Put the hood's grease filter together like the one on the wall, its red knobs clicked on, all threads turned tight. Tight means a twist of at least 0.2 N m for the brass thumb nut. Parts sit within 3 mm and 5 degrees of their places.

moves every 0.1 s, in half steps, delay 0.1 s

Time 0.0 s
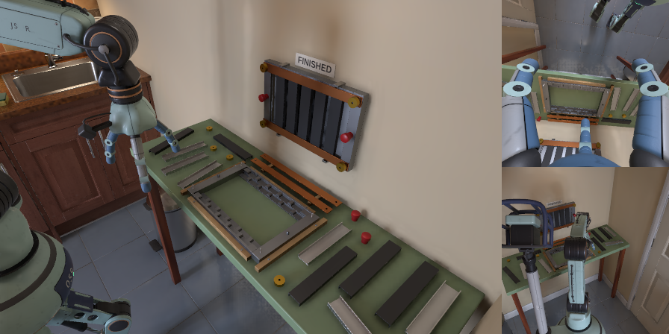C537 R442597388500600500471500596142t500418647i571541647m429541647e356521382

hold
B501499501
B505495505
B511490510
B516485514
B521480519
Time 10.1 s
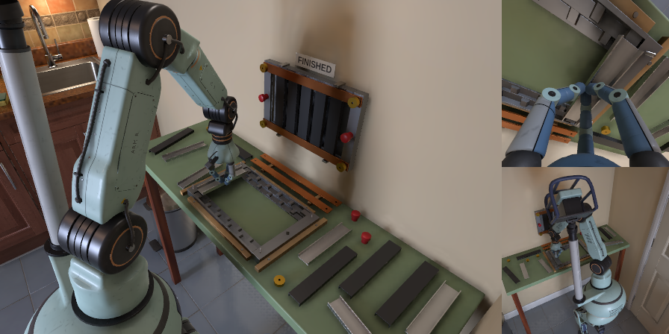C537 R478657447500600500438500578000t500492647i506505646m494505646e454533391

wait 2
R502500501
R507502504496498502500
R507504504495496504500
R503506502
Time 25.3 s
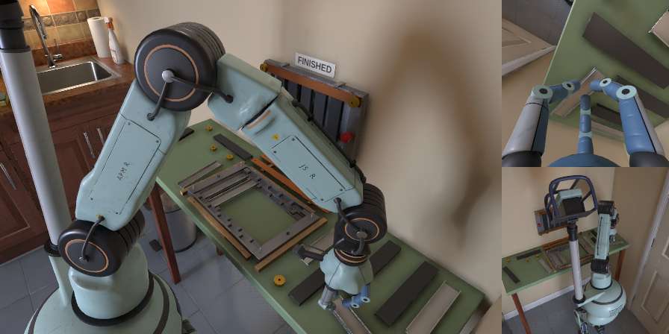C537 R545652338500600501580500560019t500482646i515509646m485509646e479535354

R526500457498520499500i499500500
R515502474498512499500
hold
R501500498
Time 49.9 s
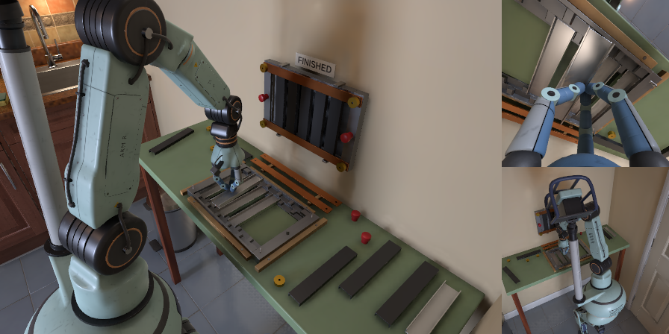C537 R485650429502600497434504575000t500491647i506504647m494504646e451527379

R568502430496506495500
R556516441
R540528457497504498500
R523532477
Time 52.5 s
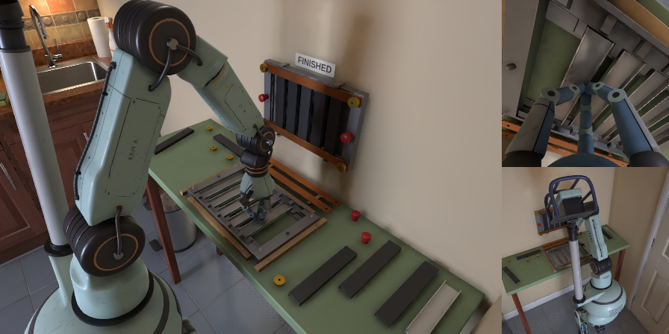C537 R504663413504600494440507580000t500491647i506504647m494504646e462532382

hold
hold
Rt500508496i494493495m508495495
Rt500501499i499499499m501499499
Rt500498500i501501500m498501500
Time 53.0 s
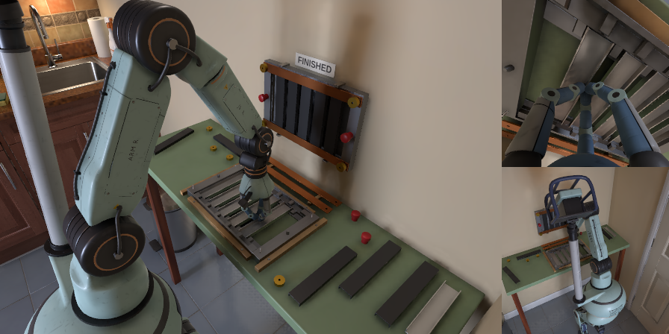C537 R504663413504600494440507579000t500491647i506504647m494504646e462532382

Rt500496500i503502500m497502500
Rt500496500i504502500m496502500
Ri504502500
Rt500499500i504502501
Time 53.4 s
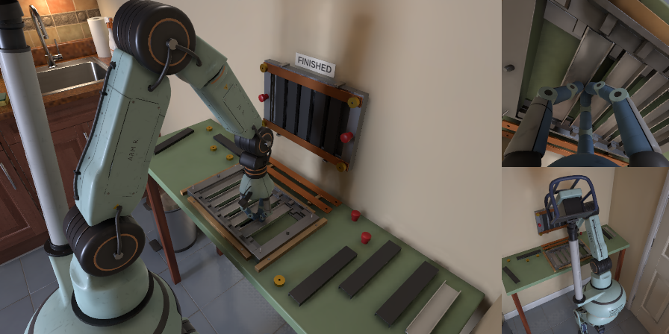C537 R504663413504600494440507579006t500486647i508505646m492505646e462532382

Ri504502501m497502501
Ri504503502m497502501
Ri504503502
R500494500i504503502m497503501
R500474500i505503502
R509454494m499501500
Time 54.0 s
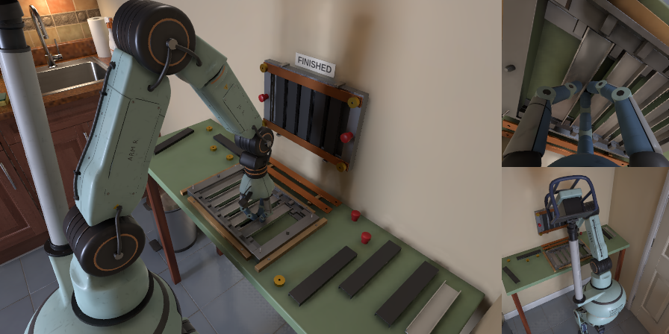C537 R504663413504600494440507579010t500486647i511506647m489507646e461531381

R529446478i501501500
R552454460502500501500i499500499m500499500
R572474445
R582494437502498501500i499499499
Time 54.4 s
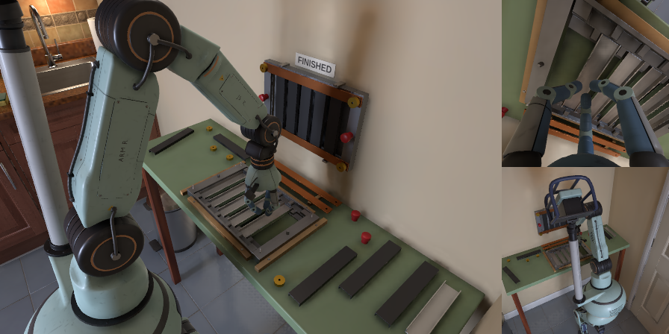C537 R510652408504600495440507579014t500486647i513508647m488508646e458528376

R583502435
R583500435500500500500
R586500434500500500500
R586502434
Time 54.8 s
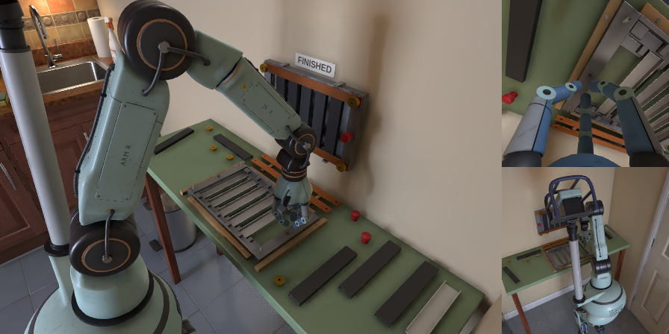C537 R530651392503600496439505579013t500486647i513507647m488507647e468532373

R586502434500500500500
R583500435502500501500
R584500433
R584502433501498498500
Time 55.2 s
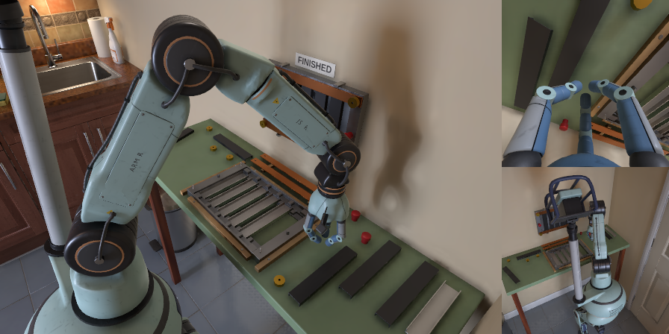C537 R546651380501600497439503579013t500486647i513507647m488507647e477536370

R586502434
R583500435500500500500
R583500435502500501500
R586500434
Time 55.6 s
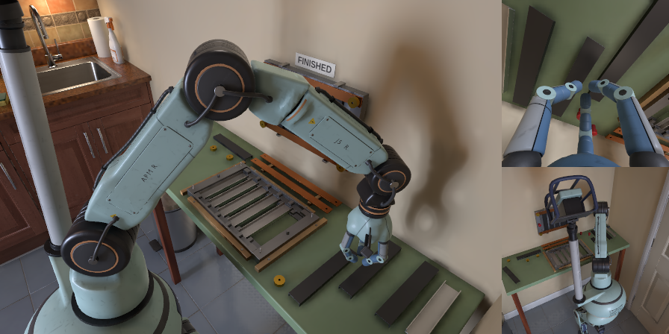C537 R567651363501600499438502578013t500486647i513507647m488507647e493547362

R585502436
R579502437500498500500
R573502443
R558500455501500498500
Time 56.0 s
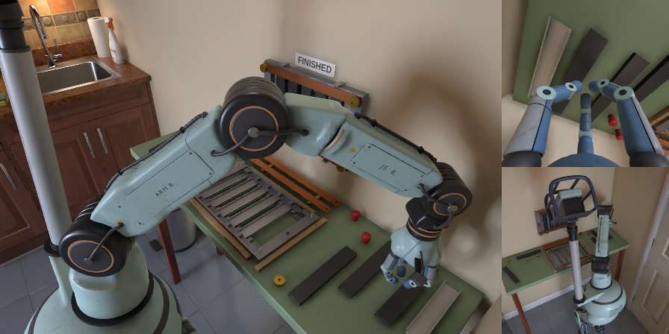C537 R585651349500600500437500578013t500486647i513507647m488507647e505561355

R539500470
R524500482
R512500493500500500500
hold
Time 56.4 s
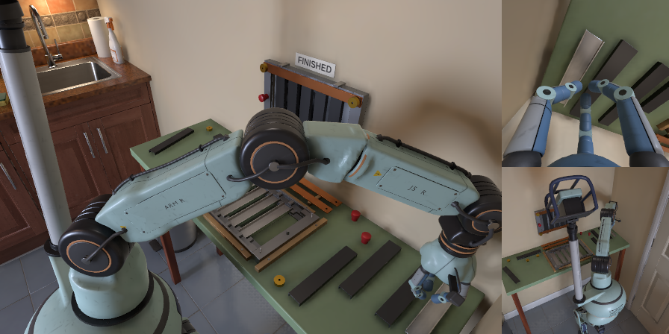C537 R593652343500600500437500578013t500486647i513507647m488507647e509567352

hold
hold
hold
R500514500t500497500i502501500m497501500
R500528500
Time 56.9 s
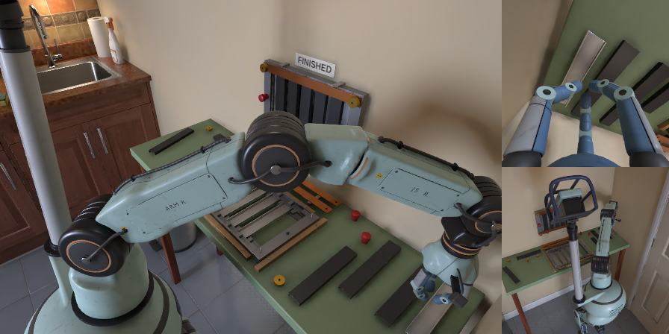C537 R593652343500600500437500578013t500486647i513507647m488507647e510567352

R501534503m498501500
R501534503i501501500
R500530500
R498528499
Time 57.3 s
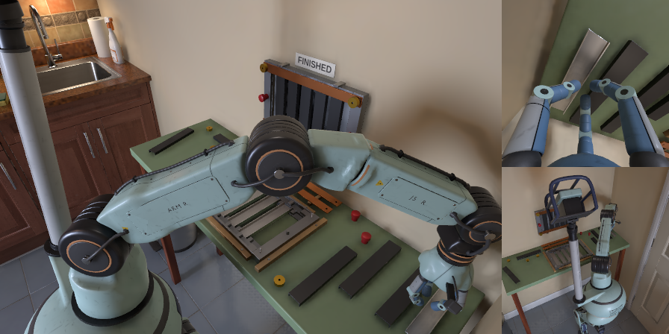C537 R593659343500600500437500578018t500483647i514508647m485508647e511570352

R500524500
R500518500
R500510500
hold
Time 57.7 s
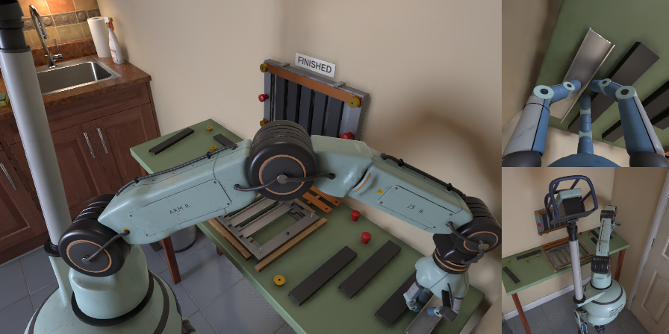C537 R593663343500600500437500578018t500483647i514509647m485508647e512571352

hold
Rt500506500i496497500m504498500
hold
Rt500506500i496497500m504498500
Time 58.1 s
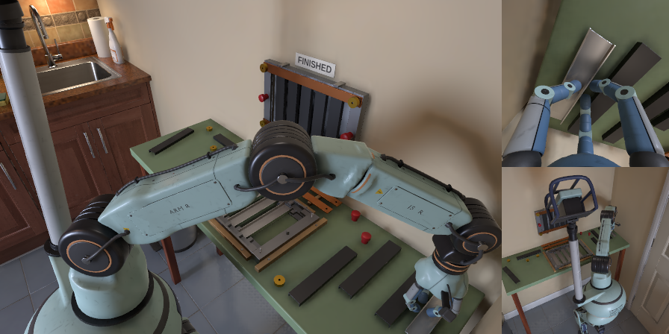C537 R593664343500600500437500578012t500487647i512507647m488507647e512572352

Rt500506500i495497500m504497500
Rt500505500i495498500m504497500
Rt500501500i499500500m505497500
Rt500500499m505497499
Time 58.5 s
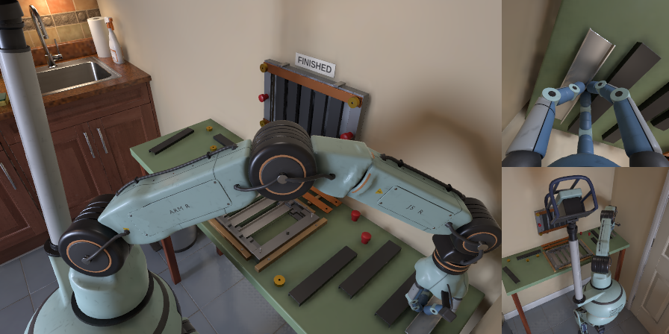C537 R593663343500600500437500578005t500491648i509506648m490506647e512571352

Rt500503499i498498499m502498499
Rt500508497i492495496m506496496
Rt500512495i487492493m511493493
Rt500514493i486491491m514491490
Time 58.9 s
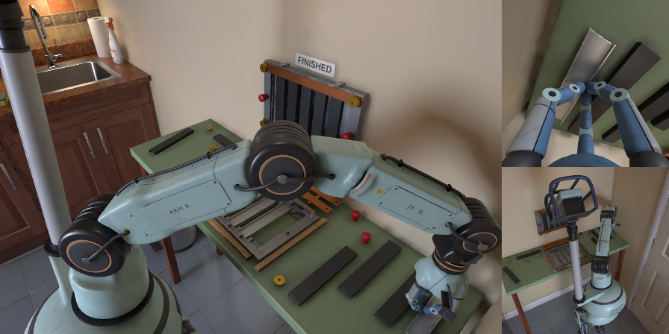C537 R593664343500600500437500578002t500491647i507505647m493505647e512571352

hold
R500488500m513490491
R500466500
R487446508m512491491
R465436525
